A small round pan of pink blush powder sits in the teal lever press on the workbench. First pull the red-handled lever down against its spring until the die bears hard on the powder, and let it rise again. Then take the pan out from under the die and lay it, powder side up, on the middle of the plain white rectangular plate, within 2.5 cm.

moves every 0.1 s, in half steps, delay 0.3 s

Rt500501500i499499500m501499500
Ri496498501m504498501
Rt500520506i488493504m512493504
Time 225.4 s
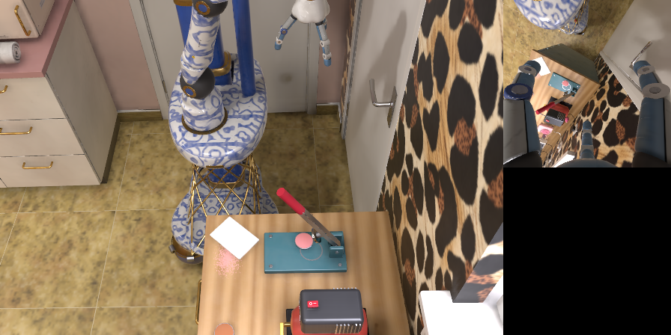C552 R524721519500600500600500500142t500418647i570541647m430541647e459700545

Rt500525507i487493504m513493504
Rt500525506i489494503m511494503
Rt500526503i492496501m508496501
Rt500526501i495497500m505497500
Rt500527498i495497500m505497500
Rt500528494i495497499m505497499
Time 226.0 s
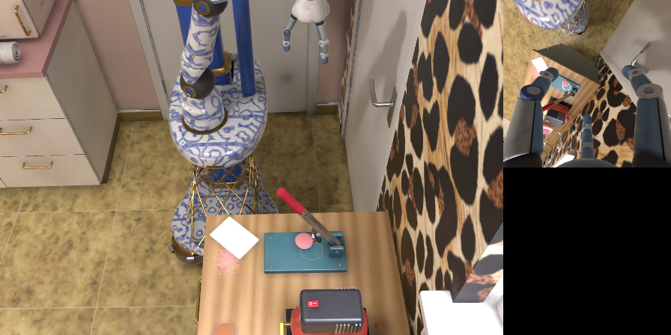C552 R524721519500600500600500500104t500449654i556532651m444532651e459700545

Rt500529491i495497499m505497499
Rt500528487i495497499m505497499
Rt500523486i495497499m505497499
Ri495497498m505497498
Ri495497498m505497498
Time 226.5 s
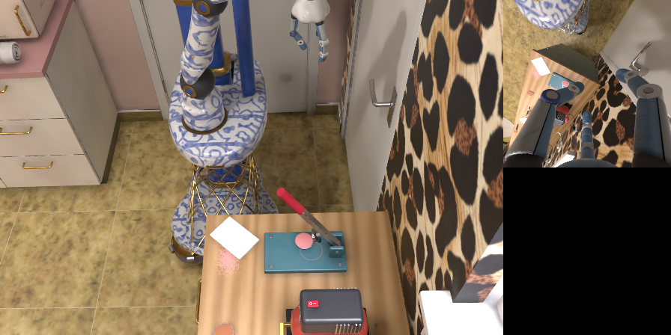C552 R524721519500600500600500500061t500495645i548528650m452528650e459700545

R492508493499508503500i495497498m505497498
R480522483500522509500t500500499
R464540469503542514500
R451558455505560520500t500500497
R442568446509570522500
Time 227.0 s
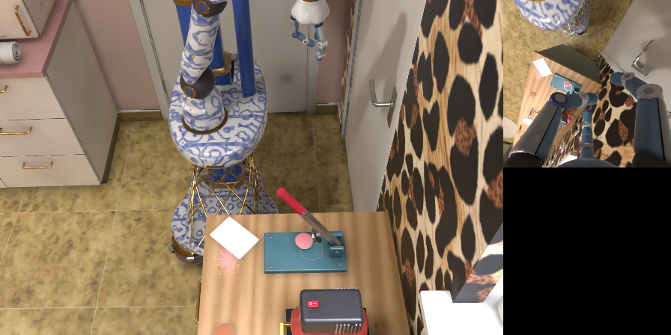C552 R522723517497600500600503492052t500509636i540523647m460523647e458700545

R438570444512574523500t500501498
R436570445515576521500t500501497
R436572445516574519500t500502497
R436572443519574515500t500502497
R436570443522574513500t500502497
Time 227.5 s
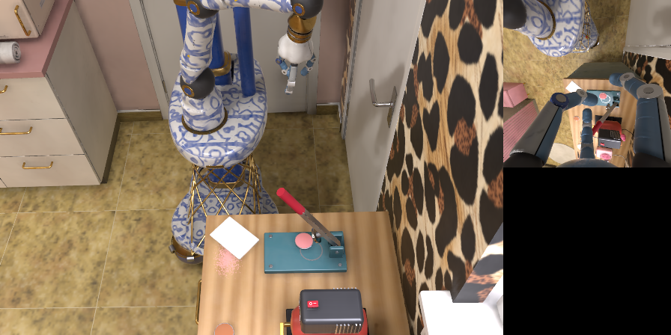C552 R506741504482597517573525436052t500510632i540523647m460523647e455700542

R436570443523574511500t500501497
R436572443523574506500
R438574444523572502500
R444576443524572499500
R458580438524574495500
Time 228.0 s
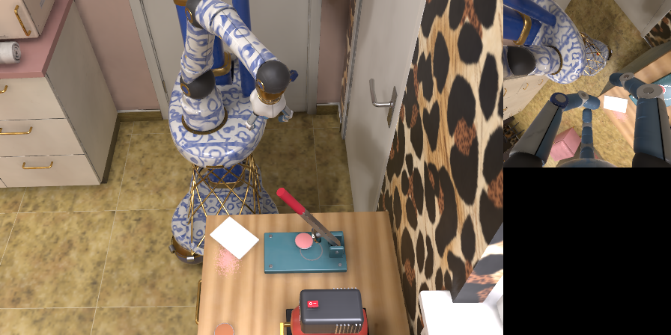C552 R489761489494588547512548413053t500512627i540523647m460523647e455702532

R470586437523574493500t500500501e504530433
R487590435520572490500
R507596434518572487500t500500502
R522596433516570483500
R536598433511568481500
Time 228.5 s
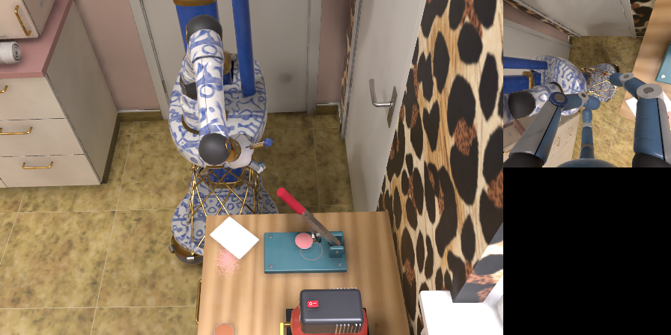C552 R481786470540572556457569442053t500512628i540523647m460523647e456710514

R546598436508566480500t500500498
R552596438506564481500
R553592440504562480500t500500498e509542460
R554590442501560479500t500500498
R543574452499550485500
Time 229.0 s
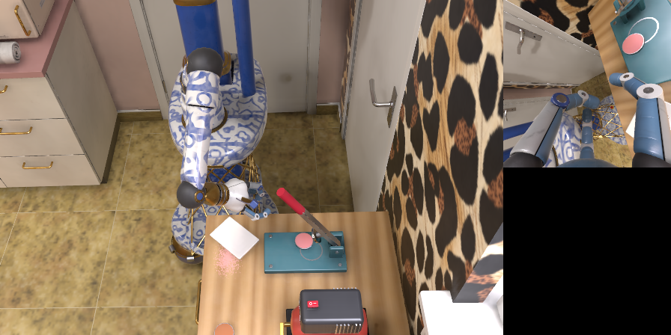C552 R493812452578556527446583483053t500512627i540523647m460523647e455722497

R530550467499534489500
R521526483496520493500
hold
Rt500500501
hold
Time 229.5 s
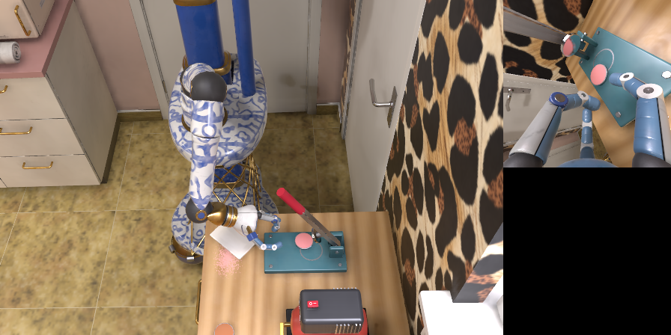C552 R501826442588547500453588501053t500512625i540523647m460523647e457731489

hold
Rt500500502
hold
R503498501
Rt500500502
R503498501t500500501
Rt500500498
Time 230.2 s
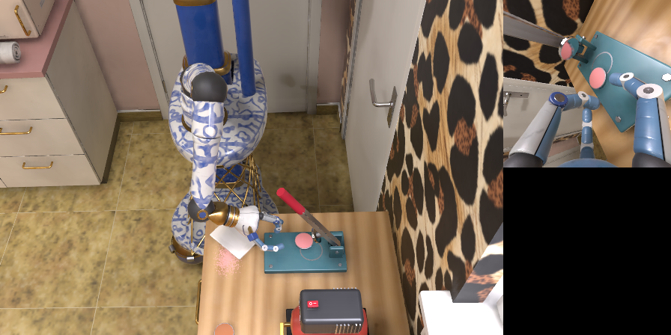C552 R502826442588547499453588500053t500512628i540523647m460523647e457730490

hold
R503502501
R517510498t500500498
R534520496
R547530496
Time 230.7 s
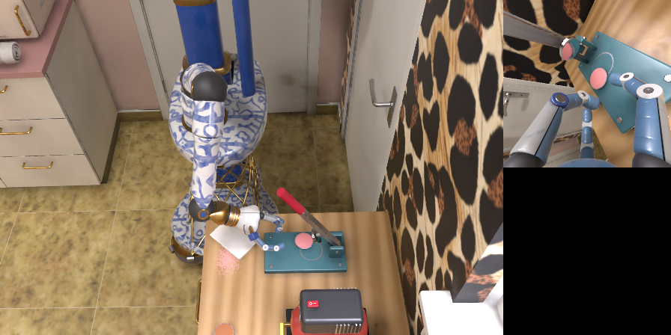C552 R503826442588547499453588500053t500512626i540523647m460523647e457730490

R554534495
R550530497e530526492
R542524499t500500501
R530518501
R515512499t500500501
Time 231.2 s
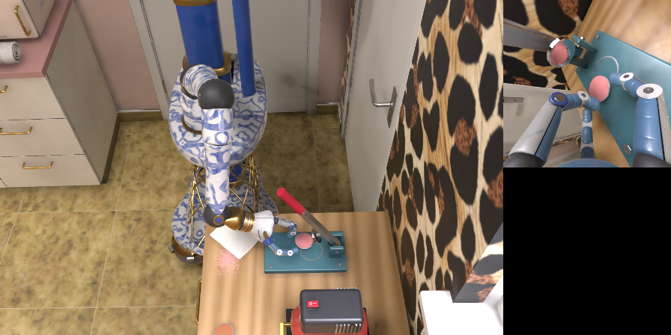C552 R515833441588547499453588500053t500512625i540523647m460523647e463736488

R506506499t500500501
Rt500500502
Ri499500499m502500499
Rt500500502
Rm503500499
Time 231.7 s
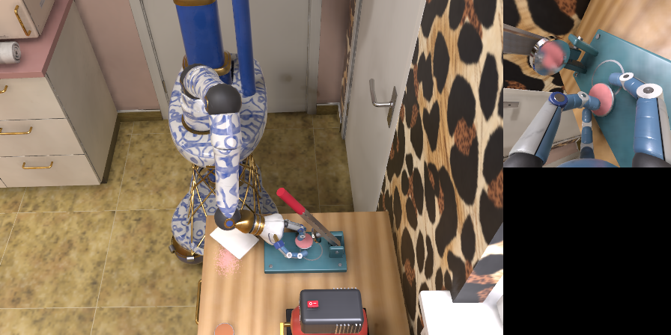C552 R519836441588547499453588501053t500512627i539523647m460523647e465739487

Rt500500498
R497500499t500500498m504499499
R496500497t500500498
Rt500500499i501500501m504499500
Rm505500500
Rt500500499
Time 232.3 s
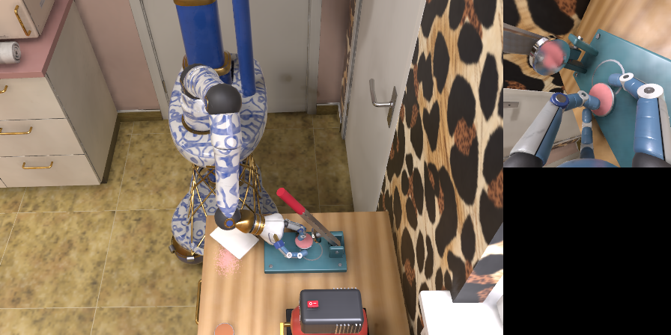C552 R519836441588547499453588501052t500512627i538522646m460522646e465739487

Ri498499500m504501501
Ri489494500m509497500
Ri489494500m512495500
Rt500500501
Rm511496499
Rt500500502i495498499
Ri493497499
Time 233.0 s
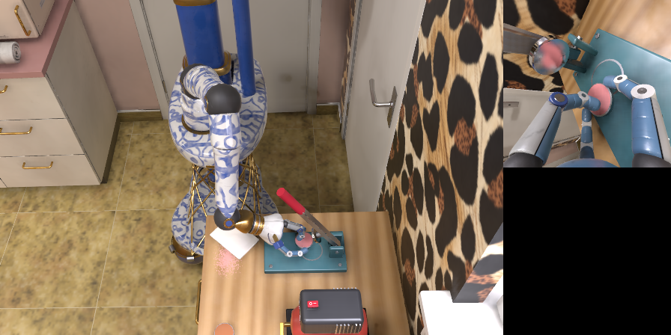C552 R519836441588547499453588501045t500512626i530517647m461521648e465739487

Rt500500502i491497498
Rt500499502i491497497
Rt500500501i491499497
Rt500500498
Ri492502498
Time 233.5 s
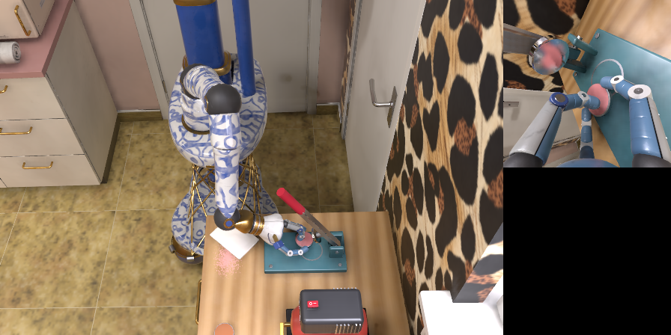C552 R519836441588547499453588501043t500512629i528515647m461521648e465739487

Ri493503498
Ri494504499
R502496495t500499499i495503499
R507490487t500500499
R512490476t500500499i493499499
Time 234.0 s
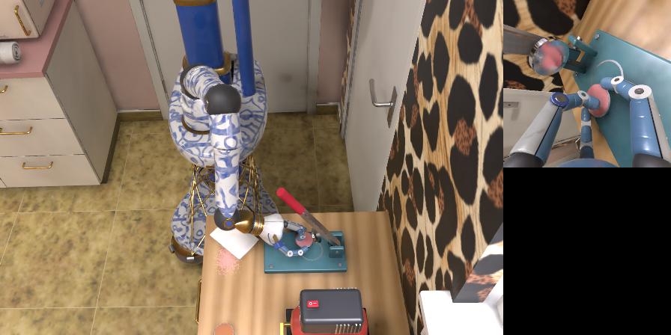C552 R519836441588547499453588501043t500512627i528518647m461520648e465739487

R518494469t500501498i493497499
R516500470i493495499
R512504476i493494498
R508506485
R504502494
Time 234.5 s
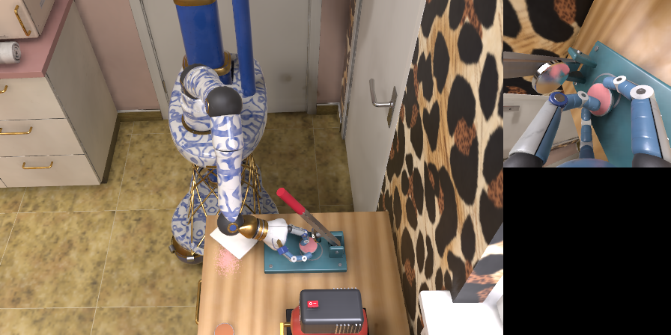C552 R522835434588547499453588501043t500513624i530517647m463519648e466741486

hold
hold
Rt500500503i502502500m503500500
Rt500500502i506503500m493504500
Rt500500499m492505501
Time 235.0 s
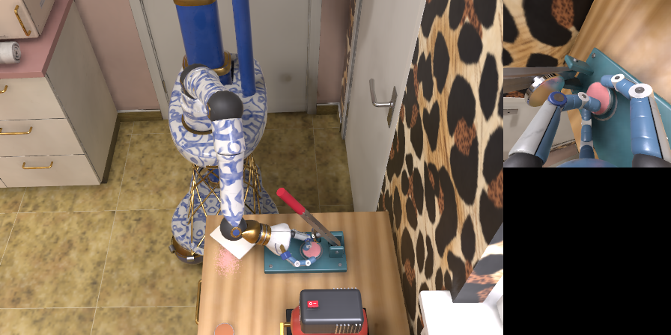C552 R523836432588547499453588501042t500513624i531514647m464520648e466743485

Rt500499500i505504500m492504500
Rt500499499m497502499
Rt500500499i500502500
Rm501501499
Rt500501499m502500500
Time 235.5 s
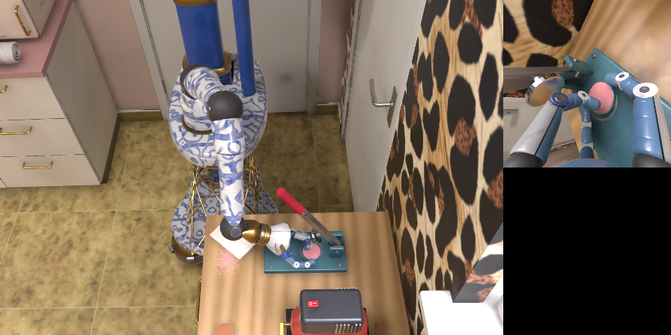C552 R523836432588547499453588501053t500512624i537519647m457524647e466743485

hold
R500500500
hold
Rt500500501
hold
R498498501
R487484502t500499502
R470470504i499501500
R445464505
R428468509m500500499e475474508
R435474508t500500499
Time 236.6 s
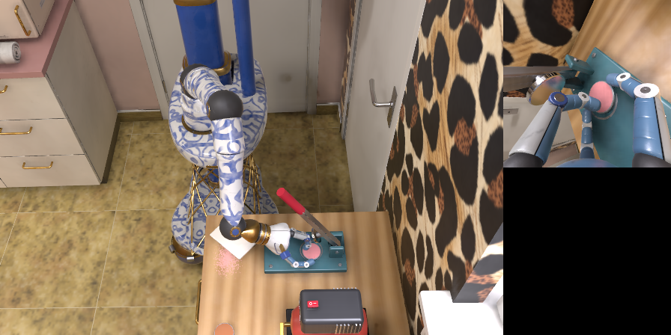C552 R520833433588547499453588500052t500512626i536520647m458524647e465740486

R452480506
R475490504m499501500
Rt500500499
R500500500t500500499
Rt500500499
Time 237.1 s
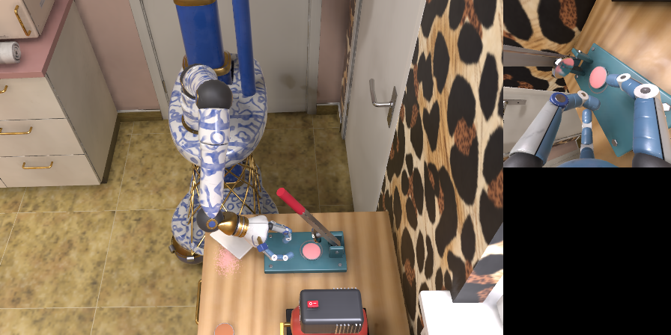C552 R506827434588547499453588500052t500512625i536520647m458524647e459734487

R502500499t500500499
R516508496
R533516495
R549524491
R558528491t500500501
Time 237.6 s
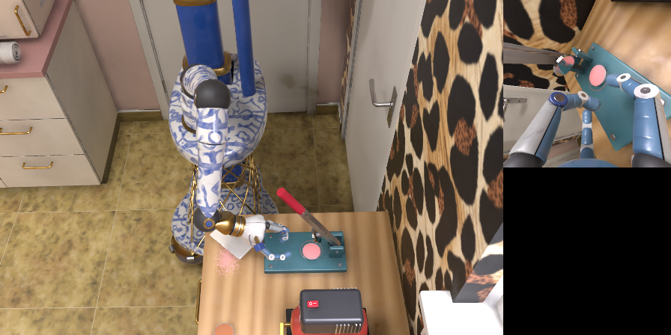C552 R508827434588547499453588500052t500512624i536520647m458524647e459735487

R555526493500500500500
R542524495
R530518496t500500502
R518512500
R508506507t500500501
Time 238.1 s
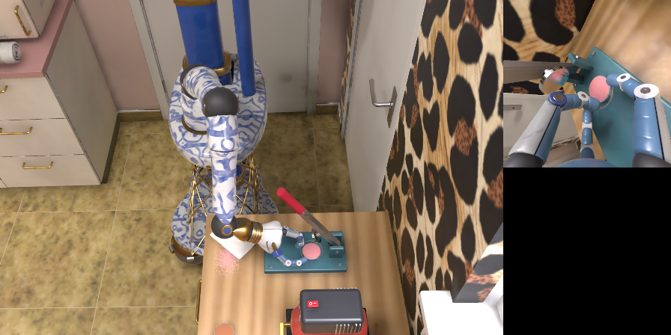C552 R521834432588547500453588501052t500512624i536520647m458524647e465742485

R503502510t500500499
R501500511
R500500509
Rt500500499m499502500
Rt500500499
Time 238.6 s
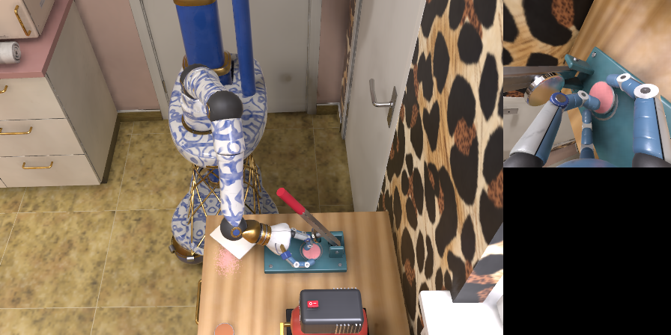C552 R524836433588547499453588501052t500512626i536520647m458524647e466742485

Rt500500499m498503500
Rt500500499
R498496501m498504500
R487484500m498504500e501490506
R470472497
R446466500t500500501m500499500
R428466503m501497500
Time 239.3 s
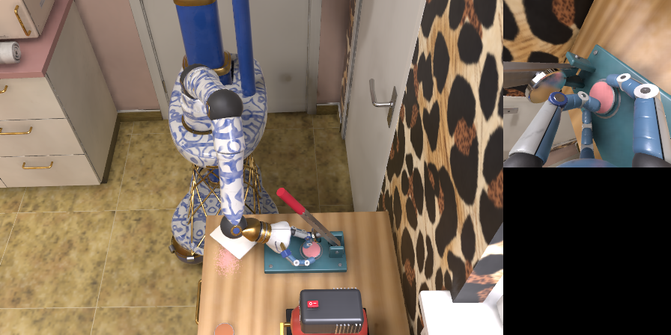C552 R523835434588547499453588501053t500512623i536520647m457526647e466741486

R432472503t500500502
R452482502
R476490501t500500502m501499500
Rt500500501
Rt500500499
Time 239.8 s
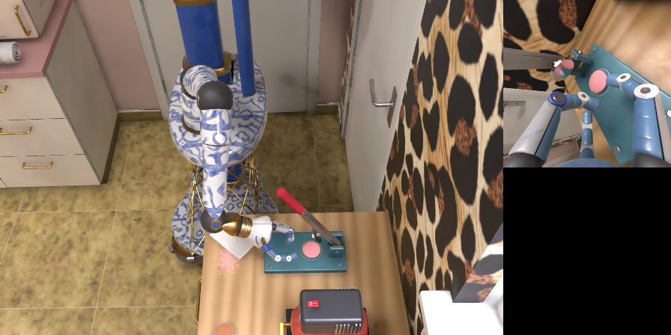C552 R508827434588547499453588500053t500512625i536520647m457525647e459735487

Rt500499500
R498498501t500492508i497498500m502499500
R489482501500500504500t500473521i492496500m507496500
R478460500501500511500i489494500m510494500
R465436502500500518500i489494500m510494500e503448541
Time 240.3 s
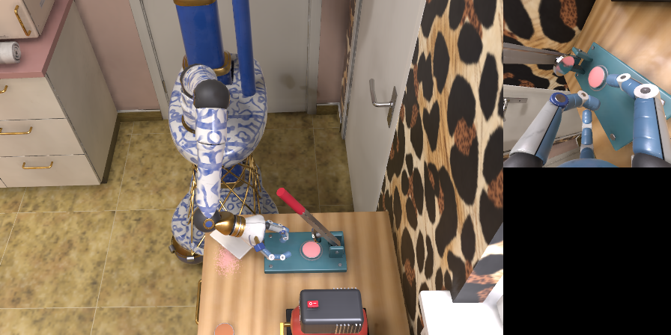C552 R506826434588547499453588500047t500507631i534520647m458524647e458735487

R456414502500500522500t500477506i489493500m511494500e501438555
R454402503502500526500t500447501i488493500m511494500
R456398502502500526500t500454499i490494500m511494500
R464394500500500527500t500477496i494497499m511494500
R473392500500500527500t500503497i496498499m511494500
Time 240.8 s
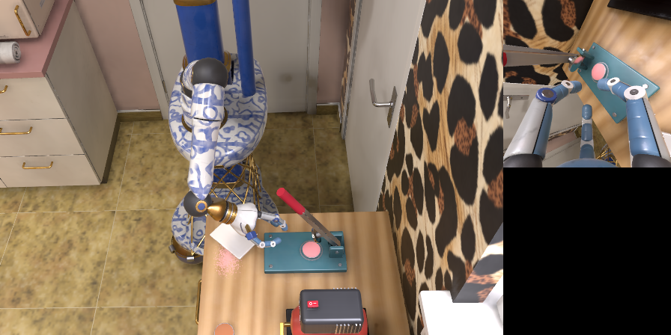C552 R497809434579561499439579501044t500465651i520511647m472516647e457721499

R480390501503500528500t500513499m505497500
R487390500503500528500t500514500m505497500
R491390500502500526500t500512500
R498390501502498526500t500511500e512492519
R518394500501498529500t500511500e523502506
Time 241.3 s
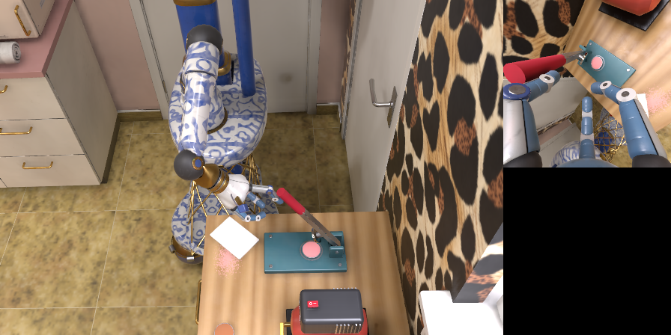C552 R488777434560580499420560501035t500456647i513507646m485509647e456710514

R544408498501500529500t500512500
R575442498501500524500t500512500
R597480498500500518500t500512500
R595516497500500513500t500512500
R573542499t500502499i497498499m504497498
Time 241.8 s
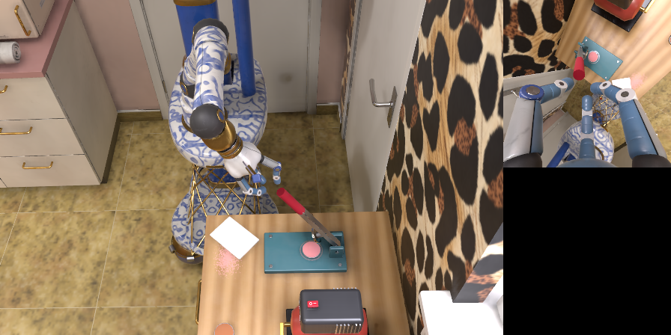C552 R496756434541591499409541501022t500472646i513507646m487508647e462711515

R533554499501500502500t500508496i487493493m513492492
R493556499t500504500i501500500m499500500
R460554500498500501500t500506499i496498498m504498498
R438550502499500503500t500509496i489494493m511495493
R425554502t500499501i504503502m496503502
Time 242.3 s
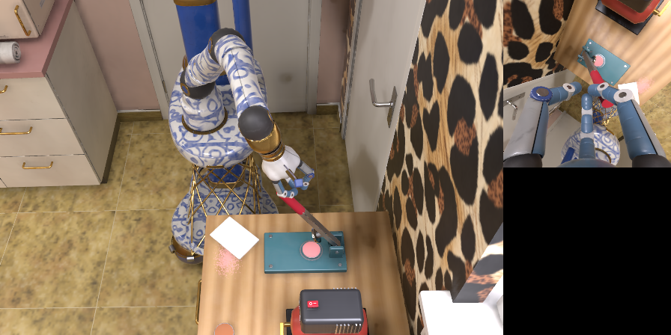C552 R510766434534594500406534501004t500485644i507504644m493503643e469715513

R418562501500500504500t500497503e487492504
R420572502
R428578503500500504500i504503502
R433584500500500504500
R440588501500500504500
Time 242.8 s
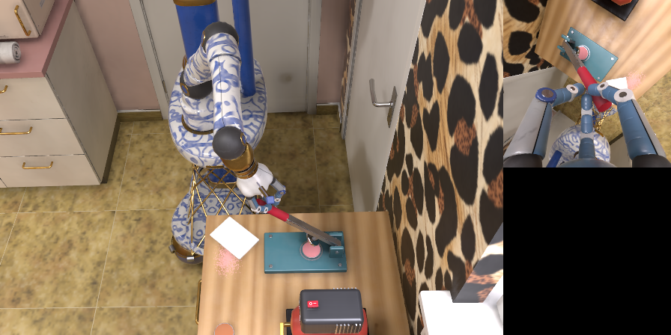C552 R490783434532595500405532501011t500486646i511506646m488506646e465712515

R449594501501500506500
R455596500
R466594499498500505500i499501500
R475584499
R485572501499500503500e512524474
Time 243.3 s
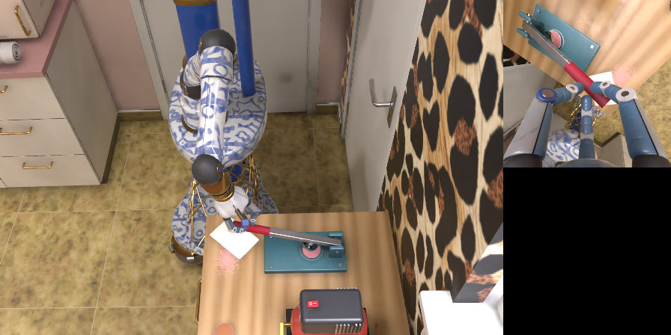C552 R475808434529596501404529501014t500485647i514507647m487507647e464715509

R489560501499500503500m502502500
R494546501499500503500
R496532500m503502500
R497522499i498500500
R499518498i497501499
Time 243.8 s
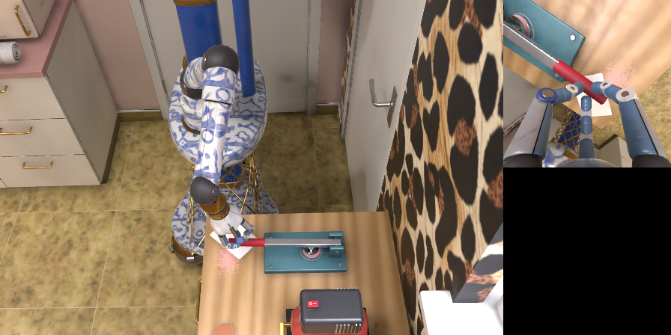C552 R471826434527596500404527501015t500485647i514507647m486507647e466721502

R499518498m505501499
hold
R500518500i496501499m506501498
hold
Ri495501499m507501498
